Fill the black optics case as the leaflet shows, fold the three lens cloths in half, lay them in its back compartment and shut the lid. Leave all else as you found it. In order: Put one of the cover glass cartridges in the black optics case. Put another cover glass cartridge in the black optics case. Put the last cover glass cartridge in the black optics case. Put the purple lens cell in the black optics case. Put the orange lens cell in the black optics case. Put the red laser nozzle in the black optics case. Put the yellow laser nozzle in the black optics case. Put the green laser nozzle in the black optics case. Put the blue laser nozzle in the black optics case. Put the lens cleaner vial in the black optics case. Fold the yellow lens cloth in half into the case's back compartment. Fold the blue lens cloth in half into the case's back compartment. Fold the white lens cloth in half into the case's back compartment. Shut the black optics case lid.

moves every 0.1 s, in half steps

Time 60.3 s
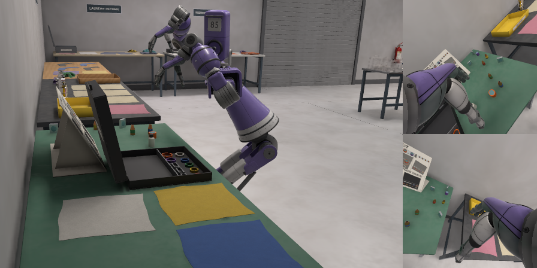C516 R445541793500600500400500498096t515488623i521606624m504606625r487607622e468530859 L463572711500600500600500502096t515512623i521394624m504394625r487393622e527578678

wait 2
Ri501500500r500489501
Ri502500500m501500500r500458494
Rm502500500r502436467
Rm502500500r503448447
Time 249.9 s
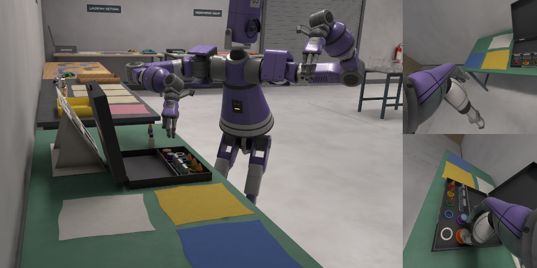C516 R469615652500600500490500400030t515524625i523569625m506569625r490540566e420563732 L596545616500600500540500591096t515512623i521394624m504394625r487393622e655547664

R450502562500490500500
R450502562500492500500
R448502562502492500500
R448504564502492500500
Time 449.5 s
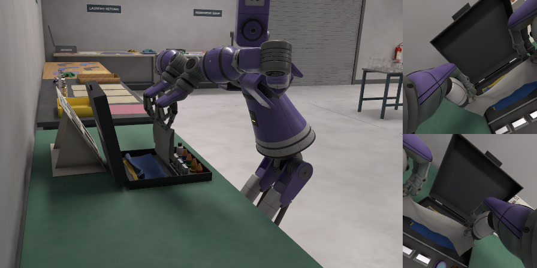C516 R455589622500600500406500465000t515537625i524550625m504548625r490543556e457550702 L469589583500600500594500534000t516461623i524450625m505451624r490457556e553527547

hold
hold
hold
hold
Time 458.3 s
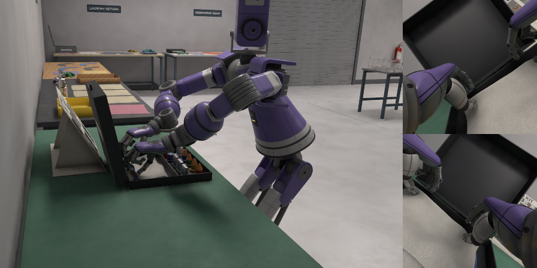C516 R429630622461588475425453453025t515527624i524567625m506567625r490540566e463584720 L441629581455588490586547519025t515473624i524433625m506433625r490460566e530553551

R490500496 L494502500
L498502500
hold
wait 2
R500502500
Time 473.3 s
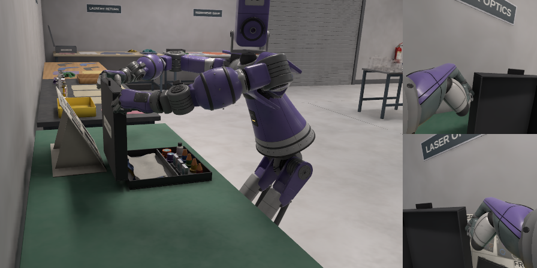C516 R406570639497558419417454470000t521544580i517546624m506543574r490540566e467550748 L437570555445558560583546532000t521456580i517451625m506456574r490460566e553536545

R532502505i501493497 L527500517i499500500
R532502507 L529502517i499500500
R532502507i501495498 L527502517i500501500
R528502505 L523502515i500501500
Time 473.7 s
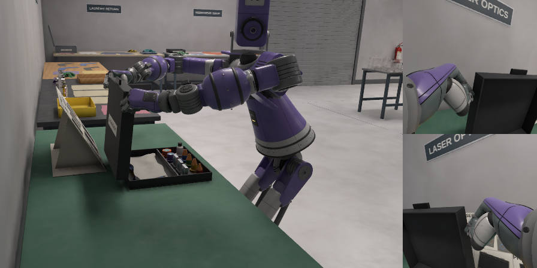C516 R412570641497558419417454470000t521544580i519541622m506543574r490540566e469553753 L443570557445558560583546532000t521456580i517452624m506456574r490460566e560536544

R522502503i500498499 L516502513
R516502499 L510502512
R512502500 L506502510i499497501
Ri500501500 L502502508i499496501
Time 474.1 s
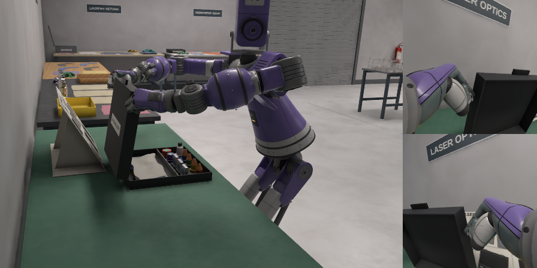C516 R415570642497558419417454470000t521544580i519539621m506543574r490540566e471555755 L446570559445558560583546531000t521456580i518454624m506456574r490460566e563537543

hold
Ri500501501 Li499496501
hold
R504502496 L500500506
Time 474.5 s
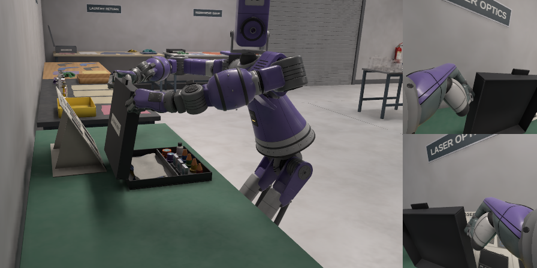C516 R415570642497558419417454470000t521544580i519541622m506543574r490540566e471555755 L446570559445558560583546531000t521456580i517453624m506456574r490460566e563537543

R508502496 L504502508i499495502
R514502498i499504501 L508502512i499495502
R518502501i499504501 L514502513i499496501
R524504501i499503501 L519504515i500499500
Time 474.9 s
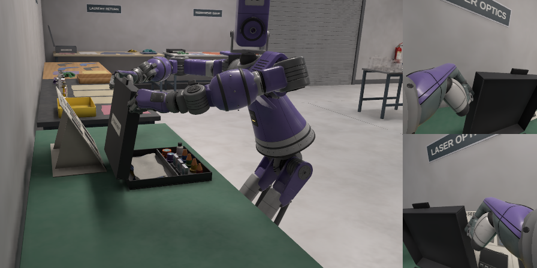C516 R417570643497558419417454470000t521543580i518544623m506543574r490540566e472556756 L448570559445558560583546532000t521456580i517449625m506456574r490460566e566537543

R528504505i499504501 L523504517
R532506507i499505501 L529506519
R536508507 L535510519
R538510509i498506501 L537512521
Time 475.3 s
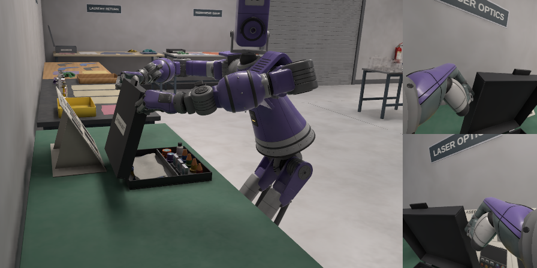C516 R423572645497558419417454470000t521543580i518544623m506543574r490540566e475559760 L454571562445558560583546532000t521456580i517451625m506456574r490460566e572539543

R538512509i498507502 L537512521
R540514509 L537514521
R540516509i498507502 L535516521
R536518509i498508502 L535518519
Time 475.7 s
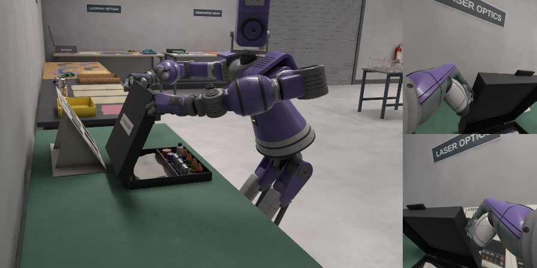C516 R431574648497558419417454470000t521543580i518545623m506543574r490540566e479561765 L462574564445558559583546532000t521456580i517452625m506456574r490460566e580543543

R536518507i498505501 L535520519
R536520507i498506501 L535520519
R536522507 L535520519
R536522507 L535522519
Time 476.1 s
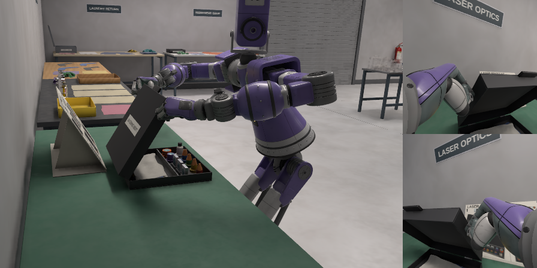C516 R438578651497558419417453470000t521544580i518545624m506543574r490540566e483564768 L469578567445558560583546532000t521456580i517452624m506456574r490460566e588547544

R536524509 L535524519
R534524507i498507502 L533526519
R534526507 L533526519
R532528507 L531528517
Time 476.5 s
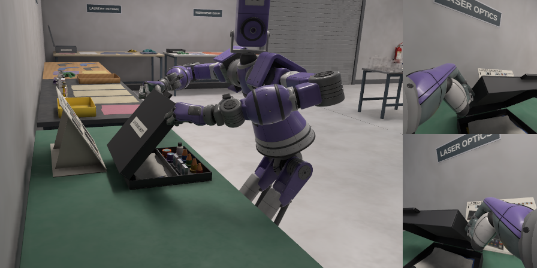C516 R446583653497558419417453470000t521544580i518546624m506543574r490540566e488565772 L476582570445558560583546531000t521456580i517453624m506456574r490460566e593547546

R532528505i498508502 L529530517i499496501
R530528505i498508502 L529530517
R530530505 L527532517
R528532505i498509502 L527532517i499495501
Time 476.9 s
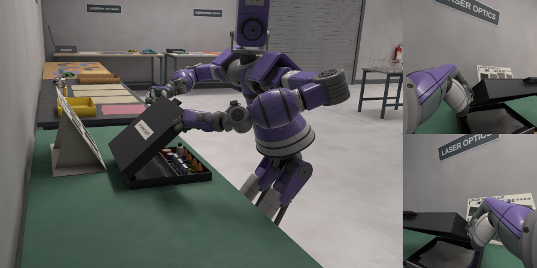C516 R452588656497558419417454470000t521544580i517546624m506543574r490540566e492567774 L482588572445558560583546531000t521456580i517453624m506456574r490460566e597546547

R528532503 L525532515
R526534503 L523534515
R526534503i498510503 L521534515i499495501
R524534503 L521534515
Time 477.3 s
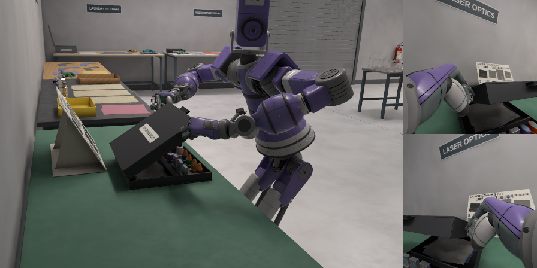C516 R457595658497558419417453470000t521544580i517547624m506543574r490540566e495568776 L488595574445558560583546531000t521456580i517453624m506456574r490460566e599546548

R524536503 L518536513i499494501
R522538501 L518538513
R522538501 L516538513i499493501
R520536501 L514536511
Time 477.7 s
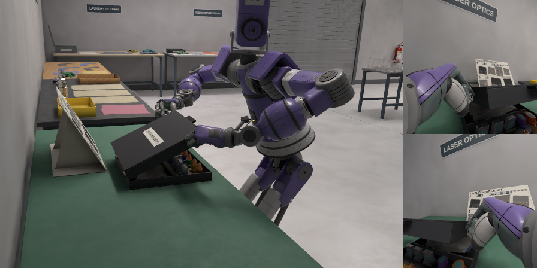C516 R461602659497558419417453470000t521544580i517550625m506543574r490540566e497570777 L492602576445559560583546531000t521456580i517453624m506456574r490460566e600547548

R516534499i498506501 L512532510i499492502
R514532499 L510530510
R512528500i499505501 L508528510i499491502
R510524500 L506524508
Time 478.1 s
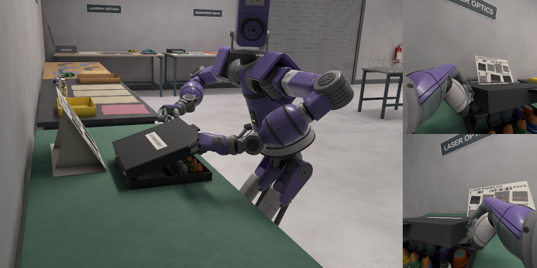C516 R464609660497558419417454470000t521544580i517549625m506543574r490540566e499573777 L495609577445558560583546531000t521456580i517452624m506456574r490460566e599549548

R510522498 L504522508i498491502
R510520498 L502520508
R508518498 L502516506i498491502
R506516498i499505501 L502514508
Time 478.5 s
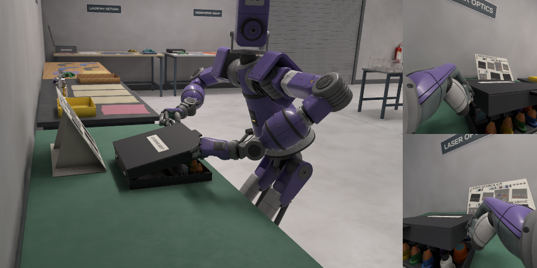C516 R466613661497558419417453470000t521544580i517549625m506543574r490540566e500575777 L497613577445559560583546531000t521456580i517451625m506456574r490460566e598550547

R506512498 L500512508i498491502
R506510496 L498510506
R504504496
hold
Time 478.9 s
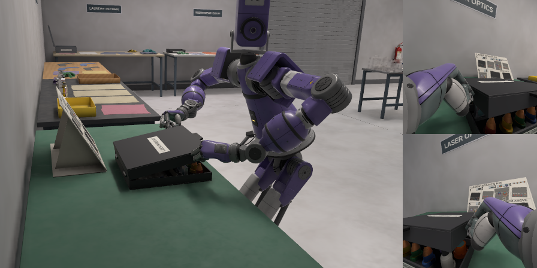C516 R466615661497558419417454470000t521544580i517549625m506543574r490540566e500576777 L497615577445559560583546531000t521456580i517450625m506456574r490460566e597551547

hold
R504502496 L498500506
R504504496 L498504506
R504506498 L498506506
R506510498 L498510506i499492501
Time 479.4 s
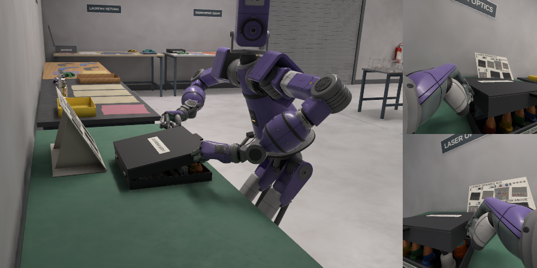C516 R466616661497558419417454470000t521544580i517549625m506543574r490540566e500576777 L498616578445559560583546531000t521456580i517450625m506456574r490460566e597551547

R506514498 L498512506
R506514498 L500514508
R506516498 L500516508
R506516496 L500516508
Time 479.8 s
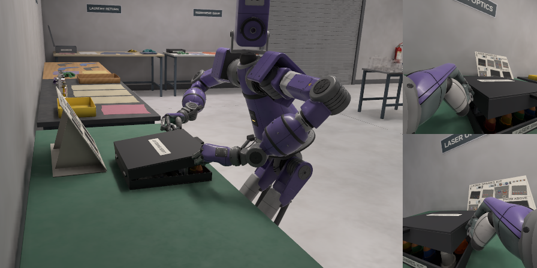C516 R467618661497558419417454470000t521544580i517549625m506543574r490540566e501578777 L498618578445559560583546531000t521456580i517449625m506456574r490460566e596553546

R506514496 L500514508i499493501
R506514498 L500514506
R506514498 L498514506
R504514496 L498512508
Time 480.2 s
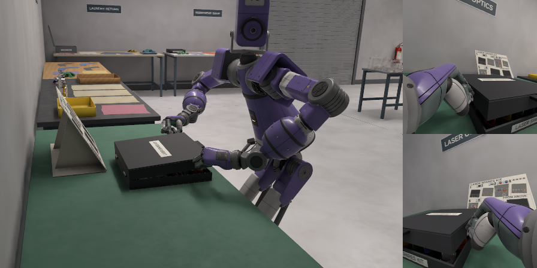C516 R468622662497558419417454470000t521544580i517549625m506543574r490540566e502580776 L499622578445559560583546531000t521456580i517449625m506456574r490460566e595554546

R504512496 L498512508
R506512496 L498510506
R506510498 L498510506
R504510498 L498510506i499494501
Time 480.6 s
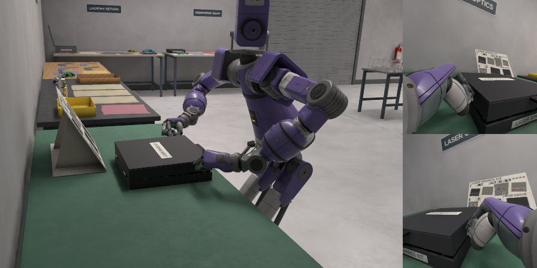C516 R468624662497558419417453470000t521544580i517549625m506543574r490540566e502581776 L499624578445559560583546531000t521456580i517450625m506456574r490460566e594556546

R504510496 L498510508
R504508496i499505501 L498508508
R504506496 L498506506
R504508496 L498508506
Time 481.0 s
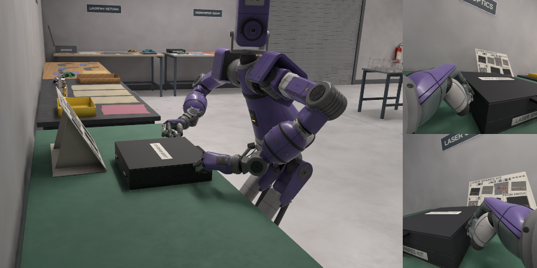C516 R468625662497558419417453470000t521544580i517549625m506543574r490540566e502582776 L499625578445558560583546531000t521456580i517449625m506456574r490460566e594557546

R504510496 L498508506i499495501
R502510496 L498508506
R504510496i499504501 L498508506
R504508496 L498508506i500497500
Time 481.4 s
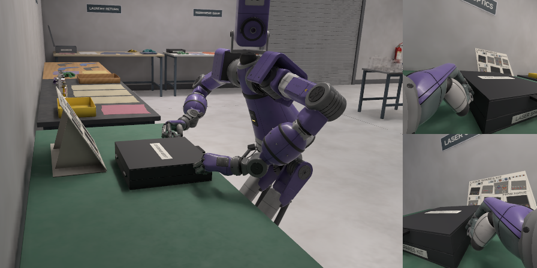C516 R468626662497558418417453470000t521544580i517550625m506543574r490540566e503583775 L499627578445558560583546531000t521456580i517448626m506456574r490460566e593557545

R504506496i499503501
R502506496i499502500 L498506506
R504508496i499501500
L498506506
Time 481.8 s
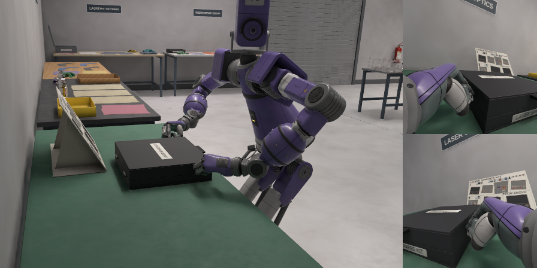C516 R468627662497558419417453470000t521544580i517552625m506543574r490540566e503583775 L499627578445558560583546531000t521456580i517449625m506456574r490460566e593558545

Ri500499499 Li500497500
R504504494i500498499
Ri500497499 Li500498500
hold
Ri500496499
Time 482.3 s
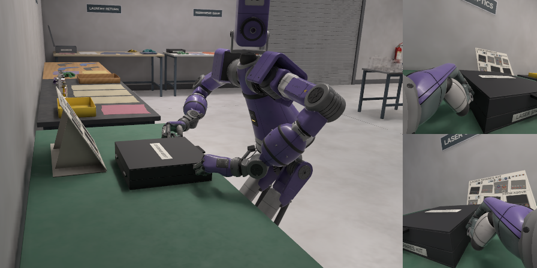C516 R468628662497558419417453470000t521544580i517551625m506543574r490540566e503584775 L499628578445558560583546531000t521456580i517449625m506456574r490460566e593558545

hold
hold
R502502502i500496499 L500502500
R498502510 L504502494
R493498520i500497499 L507500482i499497500
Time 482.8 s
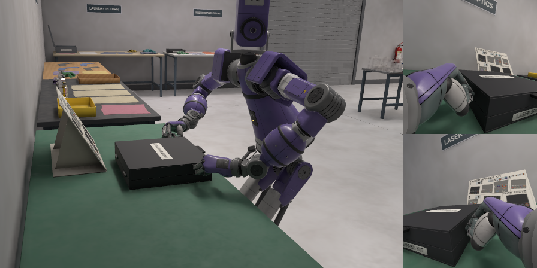C516 R468628663498558418417454469000t521544580i517548625m506543574r490540566e503583776 L500628578445558560583546531000t521456580i517451625m506456574r490460566e593558545

R489496528i500499500 L511496474i499500500
R491494526i500501500 L509492476i500501500
R493490520e508482510 L507490482
R498488508500498500500e524502511 L507490486
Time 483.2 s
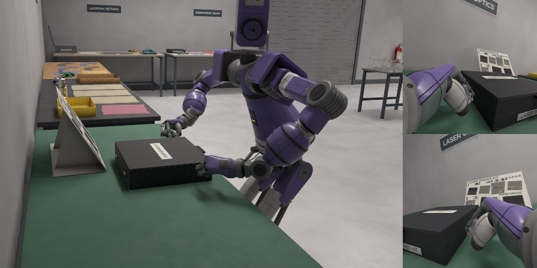C516 R466626668498558418417454469000t521544580i518546624m506543574r490540566e504578778 L501626573445558560583546531000t521456580i517452625m506456574r490460566e594556546

R500488506i500502501e546524510 L508490488
R495484516i500502501e568532512 L507486486
R491474528500502500500e583530513 L509474482
R491464532e584528509 L513464480
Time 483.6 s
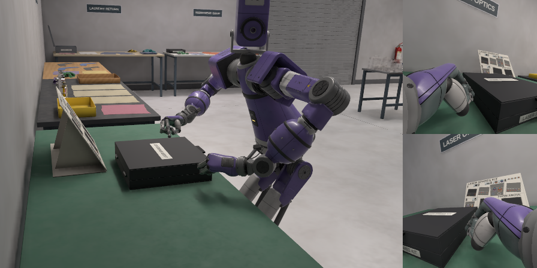C516 R465622671499558419417454469000t521544580i518547624m506543574r490540566e517583781 L503623570445558560583546531000t521456580i517452625m506456574r490460566e596552546

R491460534e578524503 L515458479
R491456534e562514502 L515456479
R491456532e544500504 L513458480
R493458528 L513460480
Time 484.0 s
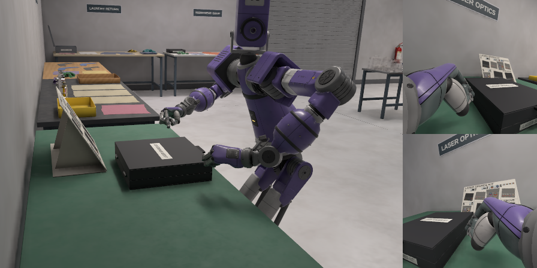C516 R464614678498558419417454469000t521544580i518547624m506543574r490540566e530585782 L506614565445558560583546531000t521456580i517452625m506456574r490460566e601545549

R493458528 L513460478
R493460528e518480507 L515458477
R493458530e514472509 L515458477
R493458528e514474509 L513458480
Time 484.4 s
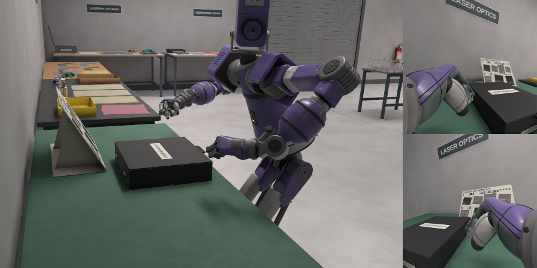C516 R462605685498558419417454469000t521544580i518547624m506543574r490540566e535581784 L510605561445558560583546531000t521456580i517452625m506456574r490460566e604537552

R491458530e516478507 L515458479
R491460528e514478507 L515458479
R493458528e514480505 L513458478
R493460528e512478506 L513460480
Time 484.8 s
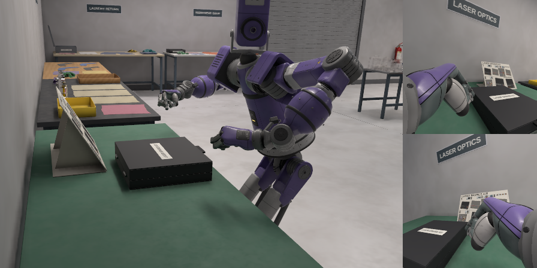C516 R461596691498558419417454469000t521544580i518547624m506543574r490540566e538576785 L513596556445559560583546531000t521456580i517452625m506456574r490460566e606531555

R493466524e510476508 L513466482
R495470520e508480506 L509470484
R497478514e506486504 L506478488
R496486510e502490502 L506486492
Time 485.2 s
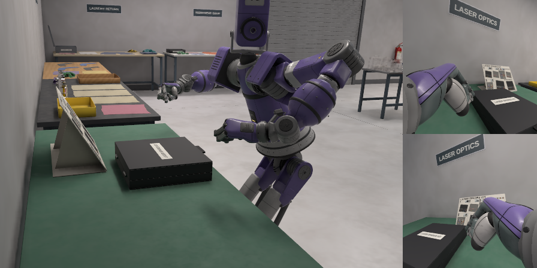C516 R460589696498558419417454469000t521544580i518547624m506543574r490540566e540572786 L515589553445558560583546531000t521456580i517452625m506456574r490460566e607526558

hold
R500498502
hold
hold
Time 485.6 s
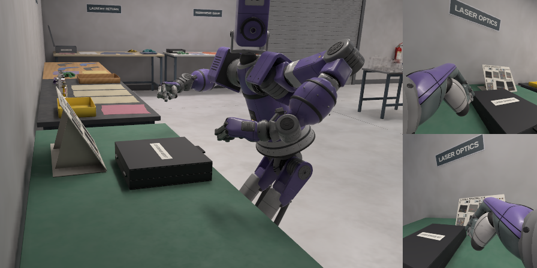C516 R460588696498558419417454469000t521544580i518547624m506543574r490540566e540571786 L515589552445558560583546531000t521456580i517452625m506456574r490460566e607526558

hold
hold
L498498502
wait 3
Li500499500
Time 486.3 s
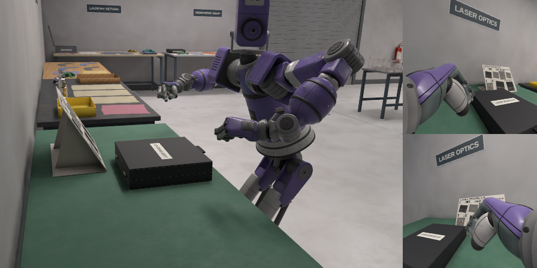C516 R460588696498558419417454469000t521544580i518547624m506543574r490540566e540571786 L515588552445558560583546531000t521456580i517452625m506456574r490460566e607526558

Lt499500511i499488503m500500507r500501502
Lt497512533i500470504m499494525r500501518
Lt495539543i501452501m498469545r498485543
Lt495551532i501457498m498444543r497453553
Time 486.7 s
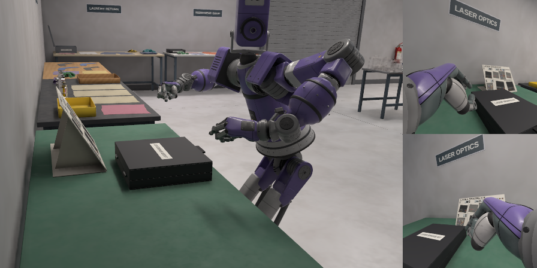C516 R460588696498558419417454469000t521544580i518547624m506543574r490540566e540571786 L515588552445558560583546531032t517476620i517415628m505442611r489457597e607526558

Lt497544512i502470495m500449525r497439537
Lt499525499i503487497m499469506r500452514
Lm500485499r501475500
Lr500488498
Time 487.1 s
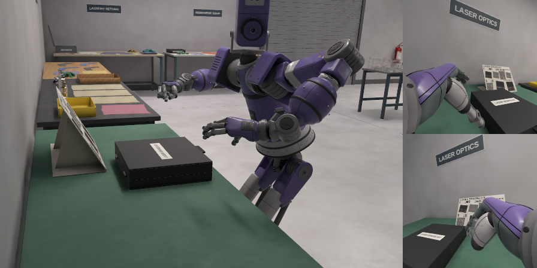C516 R460588696498558419417454469000t521544580i518547624m506543574r490540566e540571786 L515588552445558560583546531096t515511623i520395624m504397625r488399623e607526558

hold
Ri499502500
Rt500500511i499512503m500500507r500500502
Rt498488533i499531505m499505525r499499518 Lr500499500
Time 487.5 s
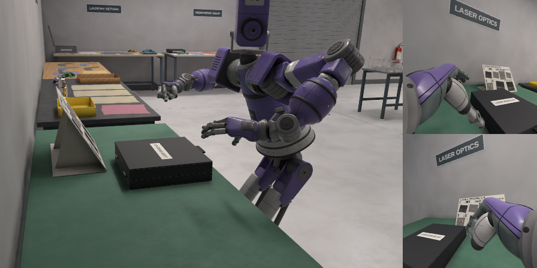C516 R460588696498558419417454469000t521544586i517552626m506543578r490540567e540571786 L515588552445558560583546531096t515512623i521394624m504394625r487394622e607526558

Rt495462543i500547502m498530545r498515543
Rt495449532i503548497m498552542r498546553
Rt497456512i505533495m499552525r498561537
Rt499475499i504518496m500533508r499548514
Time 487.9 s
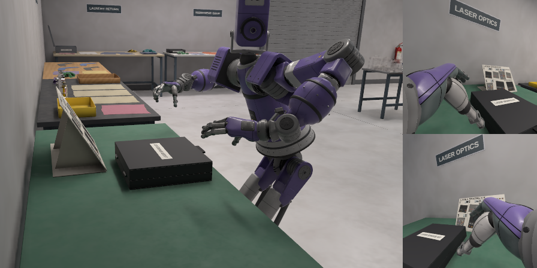C516 R460589696498558419417454469088t516494625i520601626m504594625r488588624e540571786 L515588552445558560583546531096t515512623i521394624m504394625r487393622e607526558

Rt500490498m500518501r500523500
Rr500513498
Rm500505499
hold
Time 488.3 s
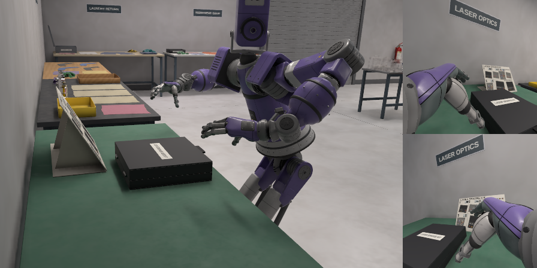C516 R460588696498558419417454469096t515488623i521605624m504606626r487606622e540571786 L515588552445558560583546531096t515512623i521394624m504394625r487393622e607526558

hold
hold
hold
hold
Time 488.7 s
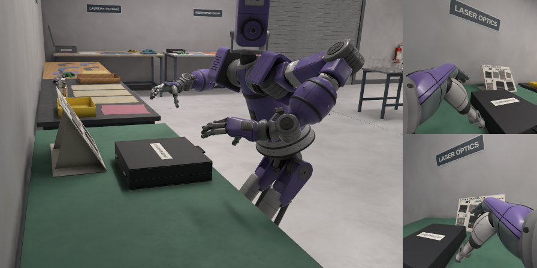C516 R460588696498558419417454469096t515488623i521605624m504606625r487607622e540571786 L515588552445558560583546531096t515512623i521394624m504394625r487393622e607526558

hold
hold
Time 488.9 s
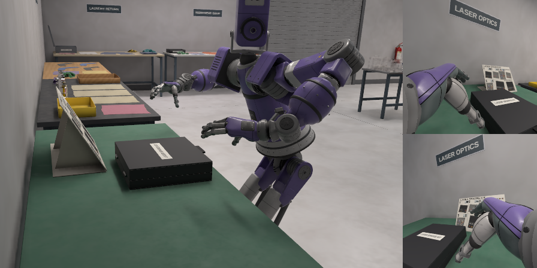C516 R460588696498558419417454469096t515488623i521605624m504606625r487607622e540571786 L515588552445558560583546531096t515512623i521394624m504394625r487393622e607526558

hold
hold
hold
hold
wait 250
done
